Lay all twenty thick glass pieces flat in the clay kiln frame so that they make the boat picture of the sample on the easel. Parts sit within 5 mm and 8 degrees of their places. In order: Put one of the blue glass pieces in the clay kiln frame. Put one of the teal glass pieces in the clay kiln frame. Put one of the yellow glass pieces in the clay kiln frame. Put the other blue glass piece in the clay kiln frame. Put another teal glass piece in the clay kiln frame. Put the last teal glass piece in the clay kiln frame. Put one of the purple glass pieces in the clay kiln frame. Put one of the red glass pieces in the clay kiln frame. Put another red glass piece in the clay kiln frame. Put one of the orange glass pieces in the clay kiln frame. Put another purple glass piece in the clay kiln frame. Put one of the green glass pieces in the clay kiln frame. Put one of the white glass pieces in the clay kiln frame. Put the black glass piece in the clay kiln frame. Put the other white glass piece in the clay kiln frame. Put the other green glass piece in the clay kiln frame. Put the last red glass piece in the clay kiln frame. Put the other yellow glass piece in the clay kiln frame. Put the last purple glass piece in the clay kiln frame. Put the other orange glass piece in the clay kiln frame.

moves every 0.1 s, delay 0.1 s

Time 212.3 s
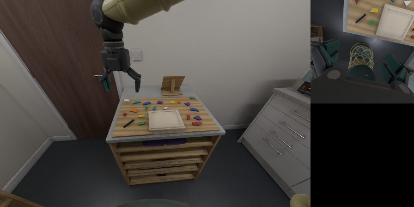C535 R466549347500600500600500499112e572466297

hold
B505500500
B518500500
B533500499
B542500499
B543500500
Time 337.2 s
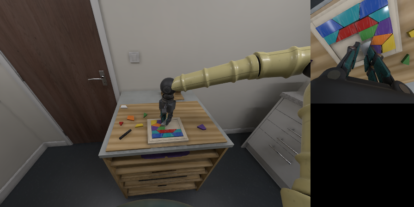C535 R516614369500600500418500558023e620514326

hold
R499503500
R499505499
R499505499
R500505500
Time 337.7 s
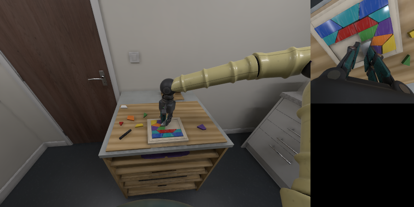C535 R515615369500600500419500558023e619515327

R499505500
R497503499
R495501497
R496500497
hold
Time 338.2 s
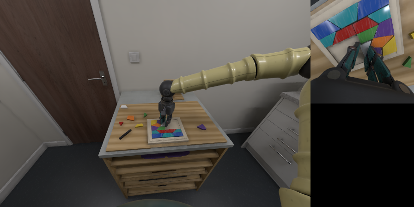C535 R514617368500600500419500558023e618515328

hold
R499500500500500500510
R499500500500500500506
hold
hold
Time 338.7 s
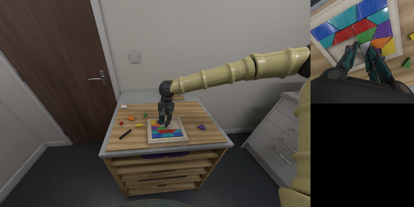C535 R514617368500600500419500558029e618515328

hold
hold
R499493499
R496487499
R481486495e487493504
R465490491500501500500e473492511
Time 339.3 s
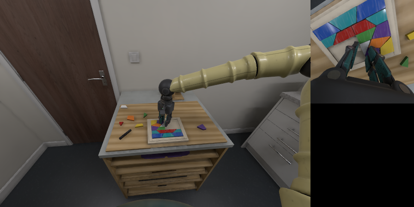C535 R513614368500600500419500558029e618513327

R451495487e459490517
R443499485500501500497e450490519
R440501484e445491519
R440502484e445494517
R440502484500501501500e445495515
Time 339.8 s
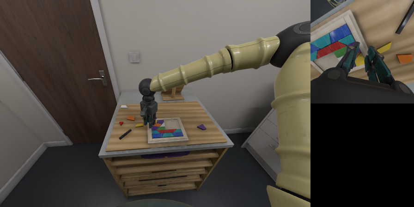C535 R487612361500600500420500559026e595508336

R441503484e445497512
R446502486500501501500e450499510
R455503488e458501507
R471505492500501501500e472502505
R485507496
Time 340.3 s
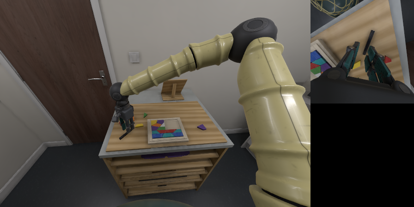C535 R457613353500600500420500561026e566506342

R494504499
hold
hold
hold
R501507500
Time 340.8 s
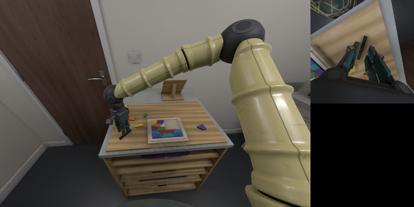C535 R453615352500600500421500561026e562507343

R501515500
R500517500
R500514500
R500509500
R500504500
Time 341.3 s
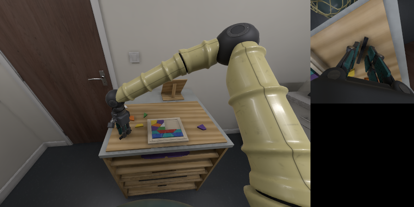C535 R453622352500600500421500561026e560509344

hold
R500500499500500500496
hold
R500500500
hold
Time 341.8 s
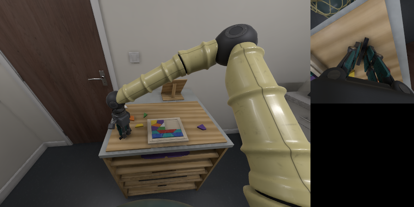C535 R453623352500600500421500561022e560510344

R500500500500500500485
hold
hold
hold
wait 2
R500496500e502501500
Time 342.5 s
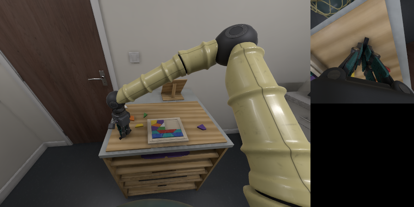C535 R453623352500600500421500561011e560510344

R500491500500501500500e503499499
R500484500500505500500e504492495
R503477500500510500500e505486490
R514475503500523500500e513479484
R526478507500536500500e520474479
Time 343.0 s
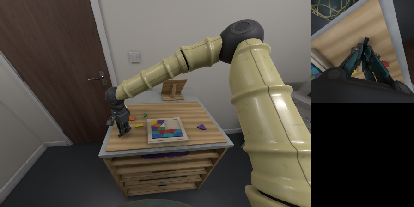C535 R454616352500600500426500567010e562506342

R537487509500544500500e523474477
R543496511500548500500e523475476
R545500512500549500500e521475475
R545500512499549499500e518476475
R546500512499550499500e515477474
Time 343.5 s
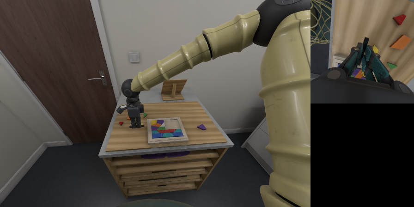C535 R474610357499600500499500600010e574492329

R545500512500550499500e512477473
R545500511501550499500e509477473
R545500511500549499500
R544500511500547499500
R541500511500544499500e500483477
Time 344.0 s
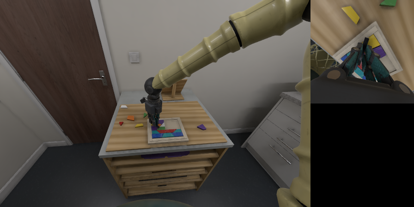C535 R501611364499600500586501551010e582478312

R533502509501533499500e501489485
R525505506501520499500e501494492
R514507504500509499500e499498498
R505508501500503500500e497501502
hold
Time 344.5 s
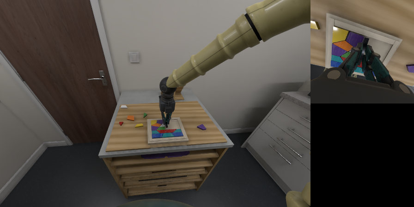C535 R515613368500600500600500509010e583475308

hold
hold
hold
hold
R500502501
R500505501
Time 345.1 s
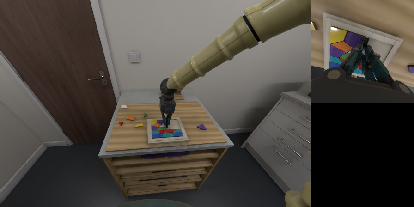C535 R516614368500600500600500509010e582475309

R500506500
R500505500
R498503498
R497501497
R498501498
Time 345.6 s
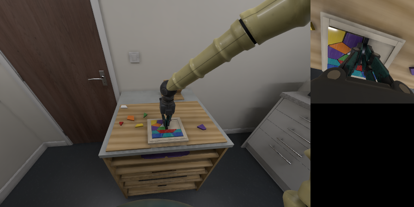C535 R515617368500600500600500509010e580476310

hold
R500501500
hold
hold
hold
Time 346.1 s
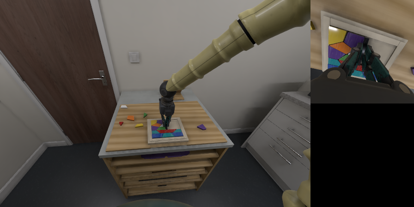C535 R515617368500600500600500509010e580476310

R500500500500500500510
R500500500500500500505
hold
hold
hold
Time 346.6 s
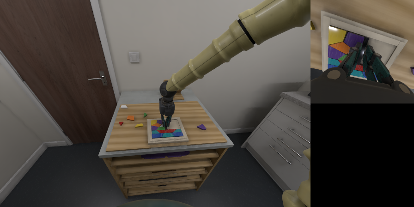C535 R515617368500600500600500509016e580476310

hold
R499494500
R497488501
R487486508500498500500
R474488517500495500503e490506512
R462494526500489499500e483514524
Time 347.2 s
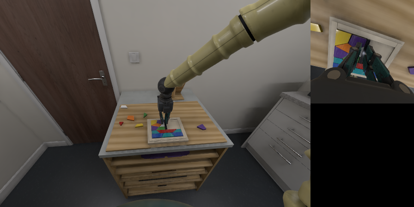C535 R511612370500600500599500511016e580475310

R454499530500482500510
R450501532500475500500
R450501532500471500506
R450502532500469501500e479533535
R451502532500469501507e479535534
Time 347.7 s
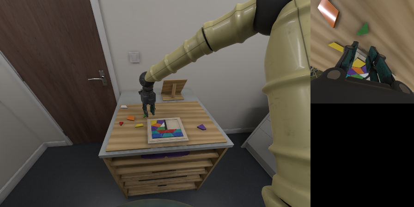C535 R486612387501600500586500551032e568487326

R451502533501469500500e475535531
R450501533501469501505
R450501532501469501500
R451501532501469501500
R450502532501469500500e462539521
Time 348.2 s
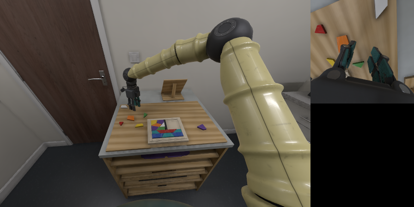C535 R456612406500600499538501593045e549510345

R451502532501471500500
R457503528501477501500
R465503523501484501500
R477505515501492500500
R488507508501497500500
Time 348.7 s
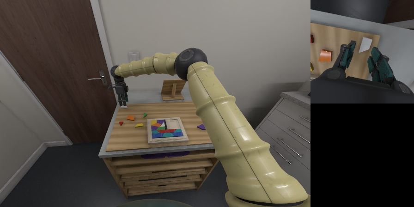C535 R435614419500600499502501600045e529528351

R496505503
hold
hold
hold
R500507500
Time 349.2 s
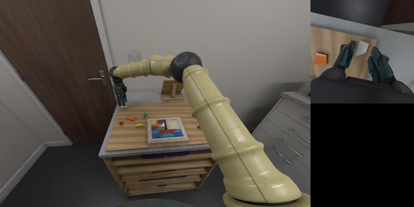C535 R434615420500600500501500600045e528529351

R501514500500501500500
R501517500e502509504
R500514500e502508504
R500508500
R499504499
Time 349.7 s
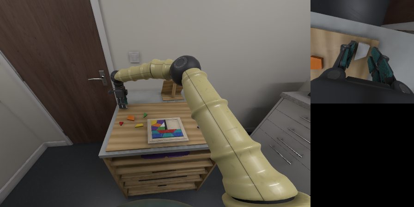C535 R434622420500600500502500600045e528532352

hold
R500500500
R501499500500500500497
hold
hold
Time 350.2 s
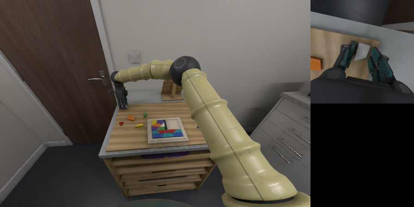C535 R434623420500600500502500600042e528532352

R499500500500500500483
hold
hold
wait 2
R500500500500500500490
hold
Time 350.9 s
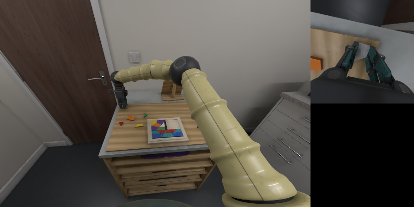C535 R434623420500600500502500600030e528533353

hold
R500494499
R501486499
R505474497
R512468492
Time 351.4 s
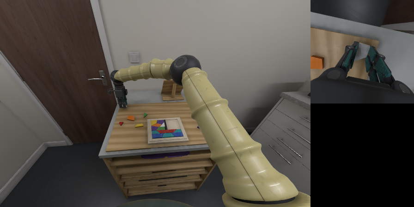C535 R434619420500600500502500600030e529529351

R528475482e535472493
R543488472500499500500e551471493
R551497467500498500500e556472491
R551499466499498500500e554475489
R550500466498498500500e552479487
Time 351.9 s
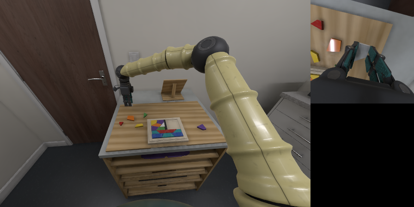C535 R451610409500600501500499600030e548515347

R551500466498498499500e551481485
R551500466499498499500e550483483
R551500466499498499500e550484481
R551500466499498500500e550487480
R551500466499498500500e549489478
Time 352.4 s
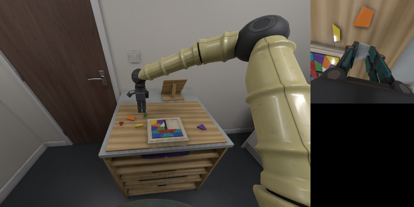C535 R479610391500600501496499600030e576504339

R551501466499498499500e548491476
R551501466499498499500e548493475
R550500467499498499500e548495473
R550501467e547497471
R545502470499499499500e543500473
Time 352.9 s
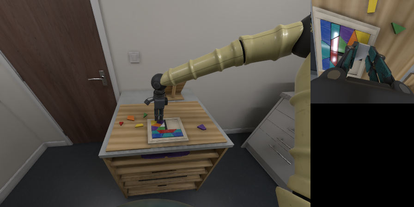C535 R509610371499600501492499600030e609499322

R536503476
R522507485
R510509493
R503507498
hold
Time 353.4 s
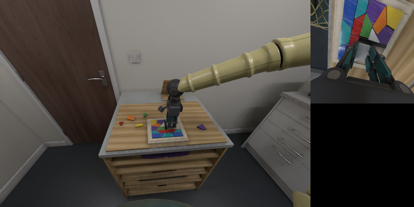C535 R523613362500600500492500600030e619500316

hold
hold
R500500500
R500502500
R500504500
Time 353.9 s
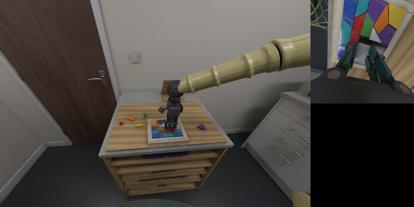C535 R523614361500600500492500600030e619500316

R500506500
R500506500
R500505499
R499503498
R497501497
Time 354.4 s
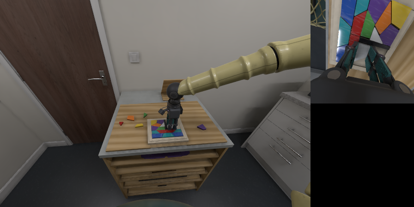C535 R523617361500600500492500600030e618501317

hold
hold
hold
R500500500500500500510
R500499500500500500505
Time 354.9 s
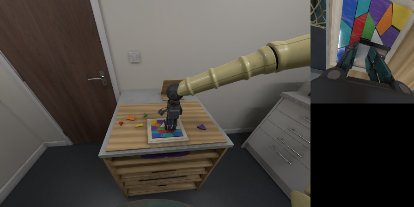C535 R523617361500600500492500600030e618500317

hold
hold
hold
hold
R499493500
R495487503500497500500e502500499
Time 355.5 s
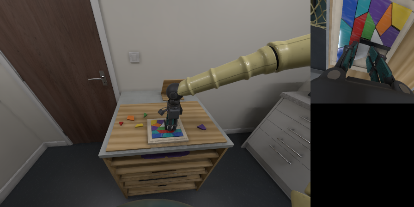C535 R523617361500600500492500600035e618500317

R482487514500484500500
R468491526500470500503
R456497535500458500500e471520536
R450501539500451500504e466528542
R450503540500449500500e463530541
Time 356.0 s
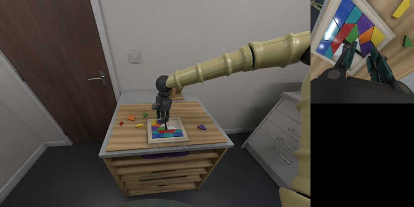C535 R505612375500600499436501577041e606508331

R451503539500449500500e463529537
R454502536501451501500e465529532
R459503532501454501500e468527527
R472506522501467501500e477521518
R484508512501483501500e487513510
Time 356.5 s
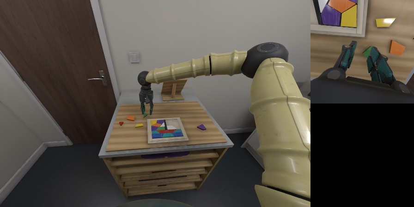C535 R483613392500600499400500507040e590521345

R494505505
R499501501501499500500
R500501500
hold
hold
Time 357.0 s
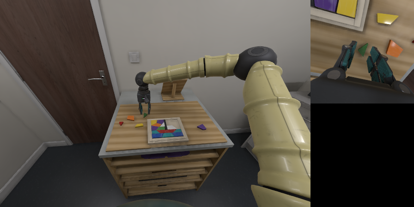C535 R481615394500600500400500498040e586524348

R500506499
R500513499500499500500
R500516499
R500515500
R500509500
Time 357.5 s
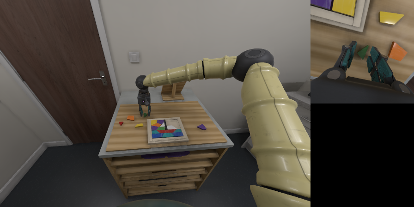C535 R481622394500600500400500497040e585526349

R500504500
hold
hold
R500499500500500500496
hold
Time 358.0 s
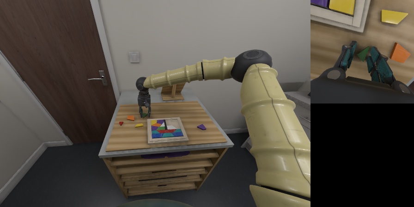C535 R481623394500600500400500497040e585527349

R500500500500500500481
hold
hold
hold
hold
R499500499500500500490
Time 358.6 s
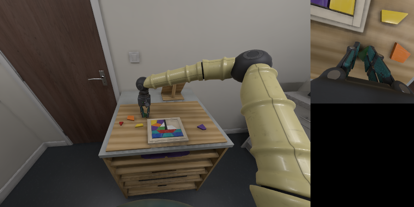C535 R481623394500600500400500497024e585527349

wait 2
R500500500
hold
R500498500e503503501
R500495500
R500490500500504500500
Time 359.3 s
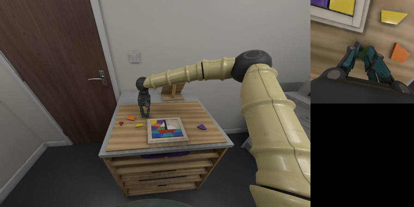C535 R481622394500600500400500497024e586527349

R500485500500509500500
R502479498500522500500
R507475495500535500500e503476487
R516480489500543500500e511474482
R525488483500548500500e517472478
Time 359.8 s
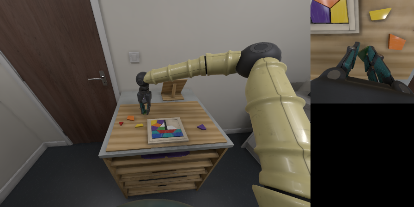C535 R482613393500600500404500529024e587520346

R530495479500550500500e519472476
R531498478500551500500e518472475
R531500478499551500500e515472475
R532500479499551500500e513472473
R531500479500550500500e511472472
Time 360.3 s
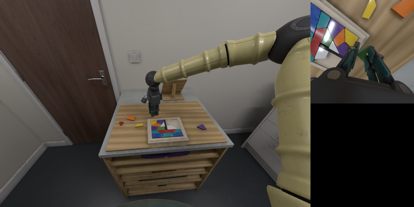C535 R500610381499600500477500597024e598501329

R531500478500550499500e508472471
R528500480499549499500e504473473
R524502483499545500500e499475475
R519504487500534500500e498481481
R514506490500522499500e498489489
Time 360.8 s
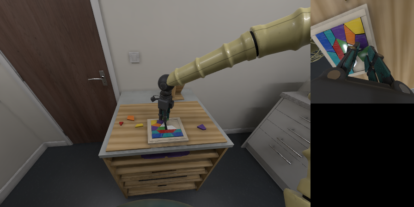C535 R515611371499600500562500579024e600487315

R508506495499511499500
R502506499
R500504500500501500500
hold
hold
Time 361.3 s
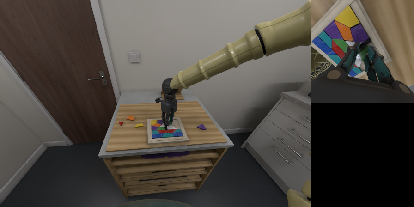C535 R518614369500600500573500568024e599487315

hold
hold
R499502500
R499504500
R500505500
R500505500
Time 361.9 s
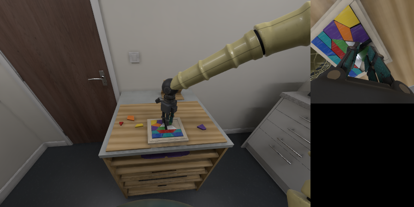C535 R518615369500600500573500568024e599487315

R499505500
R498503499
R498501498
hold
R499499500
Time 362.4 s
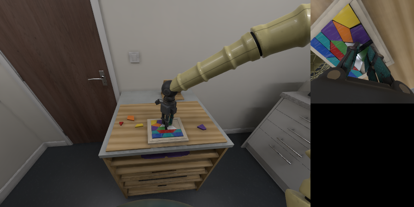C535 R517617368500600500573500568024e598487316

hold
hold
R500500500500499500510
R500500500500499500506
hold
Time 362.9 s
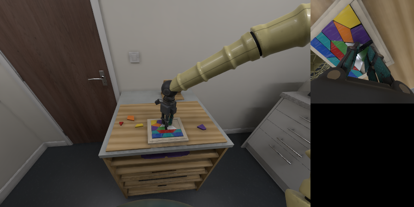C535 R517617369500600500572500569028e598487316

hold
hold
hold
R499494500
R495488500
R481486500500501500500
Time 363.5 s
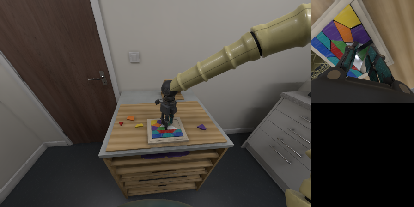C535 R517615369500600500572500569030e598486315

R466489501500501500503e476496508
R451496503500501500500e463499515
R443500504500501500506e453501519
R440502504500502500500e449503518
R439502504500502500504e449504517
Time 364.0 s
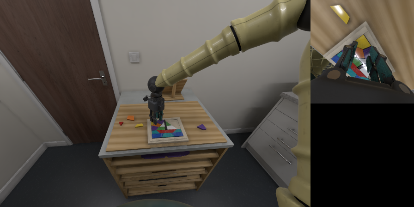C535 R497612370500600500574500568037e582485320

R439502504500502501500e449506515
R439502504500502501500e450507513
R439501503e451510511
R440502503501502501500e452511510
R446502503501502501500e457511508
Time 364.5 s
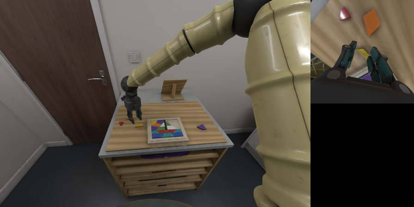C535 R464612372501600499576500565041e553489328

R456503503
R471505502
R486506502500501501500
R496505501
hold
